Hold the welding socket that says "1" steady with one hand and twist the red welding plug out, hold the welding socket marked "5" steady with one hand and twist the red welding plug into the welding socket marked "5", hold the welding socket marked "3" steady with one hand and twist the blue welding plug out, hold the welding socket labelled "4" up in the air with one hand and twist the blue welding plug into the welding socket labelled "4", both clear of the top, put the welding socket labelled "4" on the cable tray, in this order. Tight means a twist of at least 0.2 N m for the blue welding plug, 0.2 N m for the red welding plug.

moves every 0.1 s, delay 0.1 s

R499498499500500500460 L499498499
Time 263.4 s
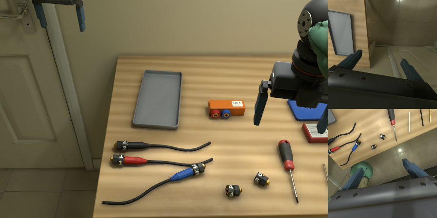C542 R561605357500600500599500483110e563569231 L426609459500600500401500517110e316571395

R494501500500502500460
R488504502501504500460
R478509505502508499500
R467514509502513499460
R459518511502515499476
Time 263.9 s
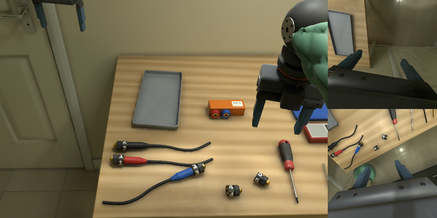C542 R554609359501600501597499474060e562568231 L426609459500600500402500517110e316571395

R455521513503517499500 L498499499
R454521513503518499500
R454521513503518499500
R455521513503517499500
R456521513503517499500
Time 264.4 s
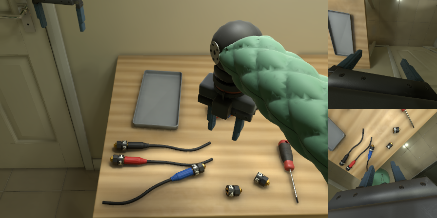C542 R530621366505600505583498444046e558556239 L426609459500600500402500517110e316571395

R455521513503517499500
R455520513503517499500
R454521513503518498500
R455521513503517498500 L499498498
R454521513502517498500
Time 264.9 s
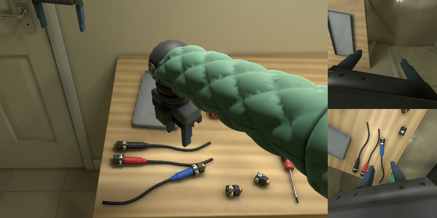C542 R507634374511599507560499420046e549539257 L425609459500600500402500517110e316571395

R454521513502518498500e474481556
R455521513502518498500e485501556 L499499499
R456522513502517498500e496519556
R456522512501517498500e499528558
R455521512501517498500e494527559
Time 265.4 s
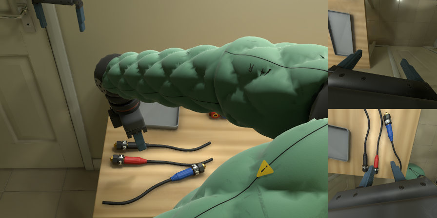C542 R483647382517598505531499405046e538533284 L425609459500600500401500517110e317571395

R455521512501517498500e489526559
R458519511501516498500e483519554
R466515509501513498500e479510545
R476509506501509499500e486510532
R487504502501505500500e497516520
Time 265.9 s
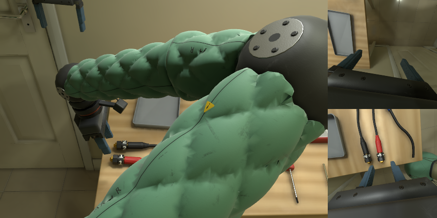C542 R462658388523597500502499400046e531542310 L425609459500600500402500517110e317571395

R495501500e504518512
R499500499500500500500e504514508
Re500508507
R498498500
hold
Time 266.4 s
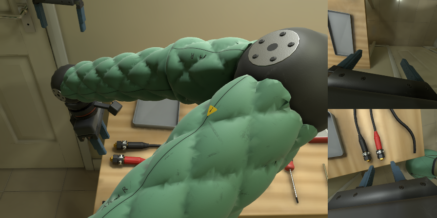C542 R460659388523597499499500400046e532547314 L426609459500600500402500517110e317571395

hold
hold
hold
R499497498
hold
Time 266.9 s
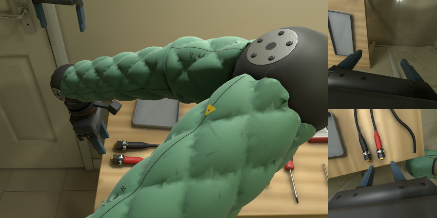C542 R460659388523597500500500400046e532547314 L426609459500600500402500517110e317571395

hold
R499501499
R503511499
R508523499
R511532500e504522514
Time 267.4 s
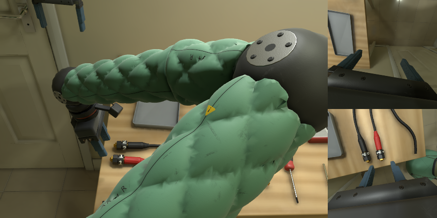C542 R461662388523597500500500400046e532547314 L426609459500600500402500517110e317571395

R511535500e504523515
R507528500e501519514
R503517499e499513511
R500506499e498508508
Re498505507
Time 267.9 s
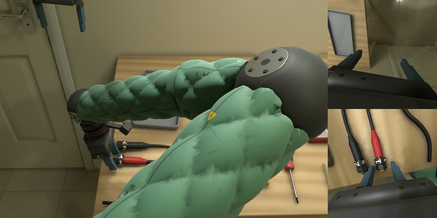C542 R465677388523597499499499400046e534555319 L426609459500600500402500517110e317571395

hold
R499498499500500500460
R499499499500500500460
R499498499500500499460
R499498499500500499490
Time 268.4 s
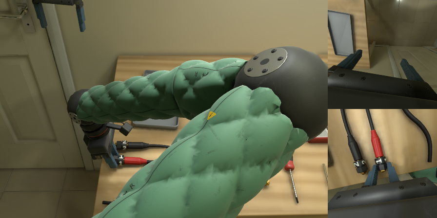C542 R465677388523597499500499400027e534555319 L426609459500600500402500517110e317571395

R499498500501500500490
R499498500501500500490
R499498499500500500500
hold
hold
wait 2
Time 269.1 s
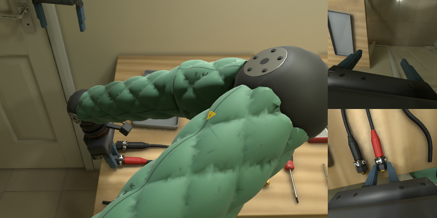C542 R465677388523597500500500400027e534555319 L426609459500600500402500517110e317571395

hold
hold
hold
R498498500
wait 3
R499489499
R499477499500498500500
R499463499500496500500e502491489
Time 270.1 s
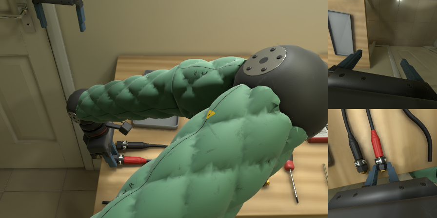C542 R465676389523597500500500400027e534554318 L426609459500600500402500517110e317571395

R499452499500495499500e503488485
R501450499500492499500
R504456499500487499500
R509470498500480498500
R512482497500474497500e512506486
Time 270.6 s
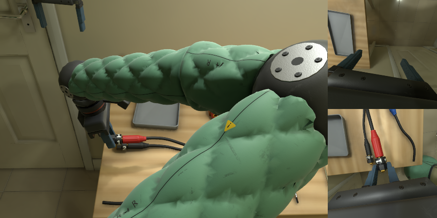C542 R466653388523597503514500401027e537547307 L426609459500600500402500517110e317571395

R514490497500471497500e516512485
R515492497501469497500e517513482
R514492496501468497500e518514480
R513492496501468497500 L499498497500500499460
R513493496502468498500 L503500491499499495460
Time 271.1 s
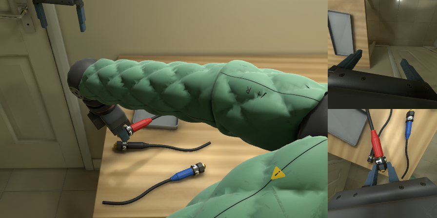C542 R474647387521596517564499424027e546551293 L426609459500600500402500517110e317571395

R513492497502468498500 L509503483497497490460
R513492496502469498500e520524474 L517506470495494482460
R513493496502469498500e520527474 L525508459493492476464
R513493496503468499500 L528509454492491472500
R512492496503468499500 L530508452493491470500e469543506
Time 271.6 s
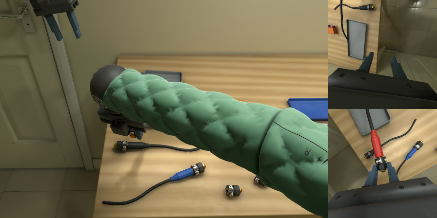C542 R482644385510595530597498474027e557562276 L434612447525597494404525508042e306580397

R512493495503469499500 L530507452494491469500e470546504
R513493495502469500500 L530506452495491468500e472547502
R513493495502468500500 L530506453496491468500
R512492494503468500500 L529505453497491469500
R511492494503469500500 L528506453499492469500
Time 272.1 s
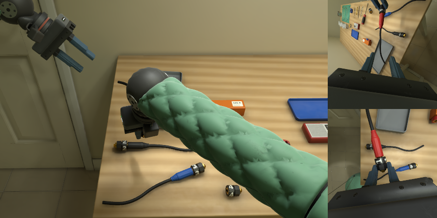C542 R489641383490593534594498534027e565578260 L451616421574567495433573489042e288601398

R510493494502472501500 L527507456500492472500e498528501
R508495495502477501500e503512497 L529515457500495478500e511527503
R505496496501485500500e502509501 L529520461500498486500
R502498498501493500500e499503505 L530527466500499493500
L528527472
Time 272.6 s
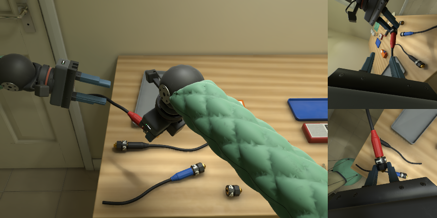C542 R494639381474592529568497573027e568586253 L467624398595530504471594482042e289619399

L521521479
L513514485
L505506492
L501501496
R499498500500499501500
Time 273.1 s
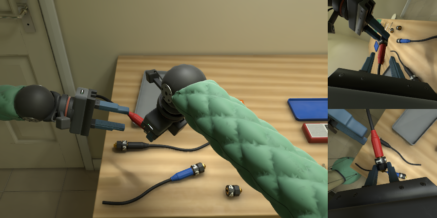C542 R495639381473592529567497574027e568586253 L477634389596528505473595482042e300636399

hold
R499498499500500500500
hold
hold
hold
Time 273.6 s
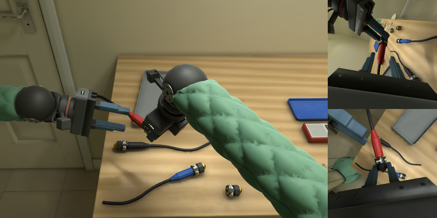C542 R495639381472592528567497575027e568586253 L477634388596528505473595482042e300636399

hold
L498497498
hold
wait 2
L513502499500498500500e518504501
L526505500
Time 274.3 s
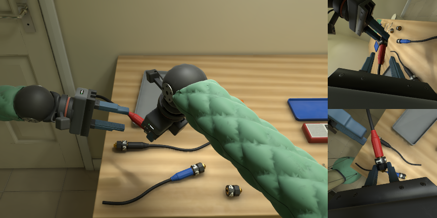C542 R495639381473592528567497575027e568586253 L478634388596528505473595482042e300636399

L527506499500498500500
L520504500
L509501500
hold
R498497499
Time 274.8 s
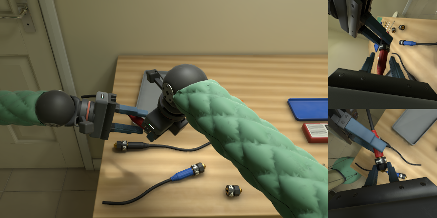C542 R495639381472592528567497575027e568586253 L489637389596528507474595482042e312641399

L499498498500500500460
L499499499500500501460
L499499499500500500460
L499498499500500500479
hold
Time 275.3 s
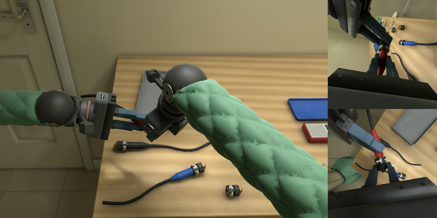C542 R495639381473592528567497575027e568586253 L489637389596529507473595481020e312641399

hold
hold
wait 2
L499499499494499505500
L498500499488498510500e508472505
L498499498486498512500
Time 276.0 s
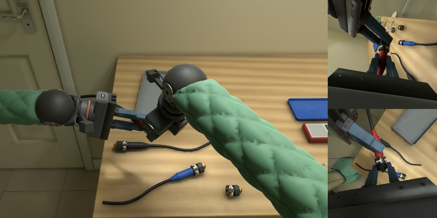C542 R495639381472592528567498575027e568586253 L489637389595532507471593478020e313638399

L498500498486498512500
L498500498485498512500e513476503
L498500499485497512500
L498499498486497512500
L498499498486498512500
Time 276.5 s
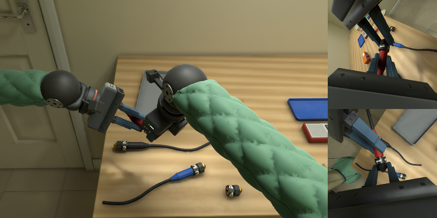C542 R495639381472592528566497575027e568586253 L488638388585553498452575454020e317623402

L498500498486498512500
L498500498487498512500e516491500
L498500498487498512500
L497499498486498512500
L497499498487498512500
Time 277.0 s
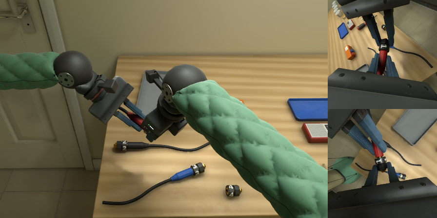C542 R495639381472592528566497575027e568587253 L488638388571569484440547435020e323617402

L497499498486498512500
L497500497486498512500
L498499497487498512500
L497499497487498512500
L497499497486498512500
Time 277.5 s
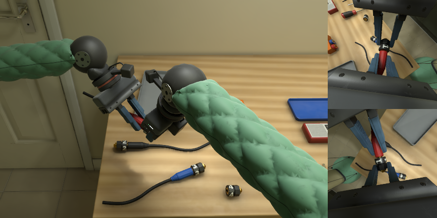C542 R494639381472592528566497575027e568587253 L487638387555576467435514425020e332616401

L497500497486498512500e523499497
L497499497486498513500
L497499497486498513500
L497500497487498512500
L497499497487498512500
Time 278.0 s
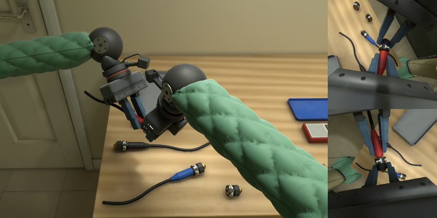C542 R494639381472592528566497575027e568586253 L486638387539575447439478424020e340615400

L497499497486498512500
L497499497486498513500
L497498497486498513500
L497498497487498512500
L497498496487498512500
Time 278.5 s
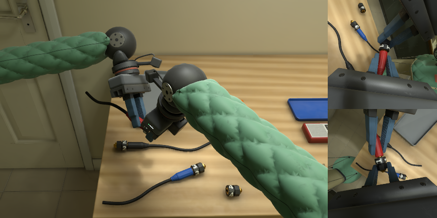C542 R494639381472592527565498576027e568586253 L486638386525566429450446432020e349618398

L497499496486498512500
L497499497487499512500
L495498499492499508500
R501498500 L493498501496500504500
hold
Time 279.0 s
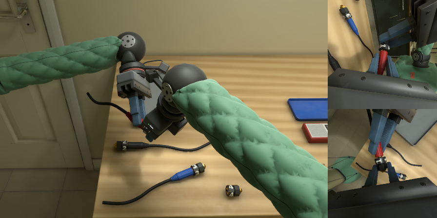C542 R494639381472592528566498575027e568586253 L485637386516552416465423446020e355622396

L495499499500501501500
hold
hold
hold
L494499501e506498498
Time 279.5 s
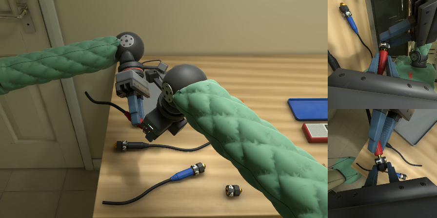C542 R494639381471592528566498575027e568586253 L485637386516551415466422447020e355622396

L490498505
L483497512
R501499500500502499500 L481495519501502500500
R497500500500505499500 L495493528502502500500
R494502500500511500500 L510492532503502499500
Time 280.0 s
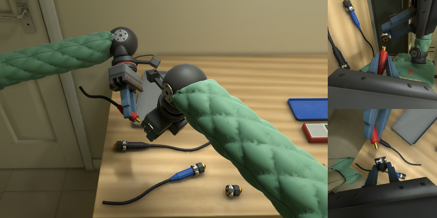C542 R495639381473592529568497573027e568586253 L479636394514551415465422447020e351621397

R492506501500519500500 L518493528503502499500
R489508502500526500500 L517494522503502499500
R486508502500529500500e495486518 L509496511
R485508502500531500500e493484523
R485508503499532500500e492480527 L498499500501499500500
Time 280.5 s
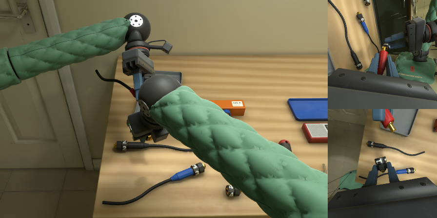C542 R490644382488592537593497538027e567581257 L486634405512554417463425446020e367615392

R487508502499531500500e490479529
R487510501500532500500e488478533
R487510500500532500500e485476536
R487509501500531500500e484478538
R487509500499532501500 L498498498
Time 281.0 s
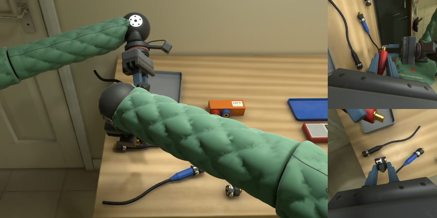C542 R483650384511592537598497479027e561568272 L486634406512554417463425445020e367615392

R486509500499531501500
R486509500500531500500
R486509499500531500500e479488541
R486509499500532500500e479492541
R486509499500531501500e478494539
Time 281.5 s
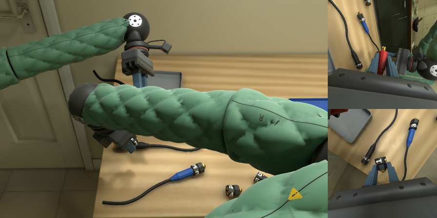C542 R476656384529593523568497427027e550557293 L486634405512554417463425445020e367615392

R485509499500531501500e479496537
R485509499500531500500e480499536
R486511499500529500500
R488517498500523501500
R491524498500517501500
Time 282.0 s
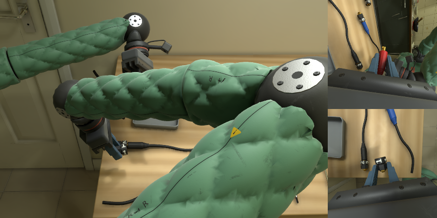C542 R469663384536593505518498402027e538553311 L486634405512554417463425445020e367615392

R495528499500509500500
R498528499500504500500e496519519
R499519499e499516513
R499508499e500511508
R498501499
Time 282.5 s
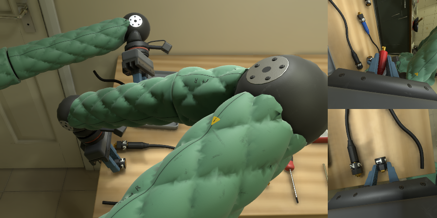C542 R467676384536593499505498400027e535559320 L486634405512554417463425445020e367615392

hold
hold
hold
R499499500500500500520
hold
R499498499
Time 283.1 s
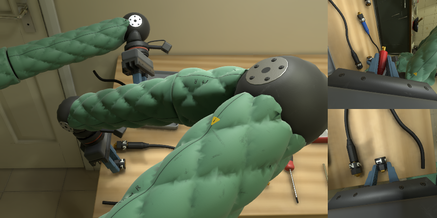C542 R467677384536593500505498400027e535559321 L486634405512554417463425445020e367615392

hold
hold
hold
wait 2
R499490499
R500480499
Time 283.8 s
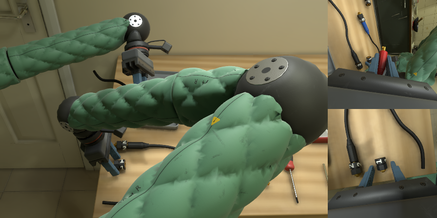C542 R467677384536593500505498400047e535559321 L486634405512554417463425445020e367615392

R503470499501497499500
R508465498501494499500e509493481
R521471496500486500500
R534483495500479500500
R542492495500474500500
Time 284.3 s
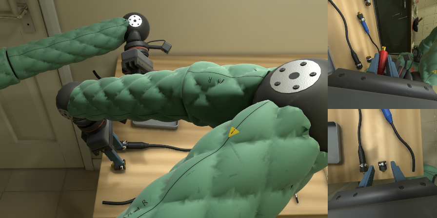C542 R472663383536593505517498401047e540555309 L486634405512554417463425445020e367615392

R546496495500470499500e536526450 L499499499
R546497494500470499500e536532445
R547498493500469499500
R546498494501469500500
R545497494501470500500
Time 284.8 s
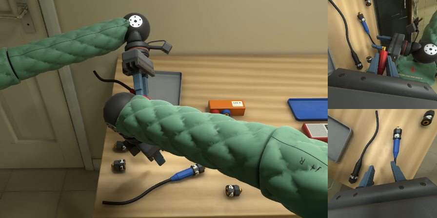C542 R498661381528593523566498425047e559568277 L486634405512554417463425445020e367615392

R546498493500470499500
R545498493500470499500e516552448
R544498492501469500500
R545498492501469500500 L498498500
R546498492500469499500
